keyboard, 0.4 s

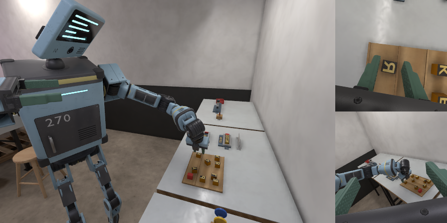R -299 87 412, 82 7 57, 56 13 -82, 110. L 160 530 755, 20 89 40, 90 0 -43, 36. Base. Camera 578, -1 36 93, 100 3 0

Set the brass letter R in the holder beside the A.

L> f11
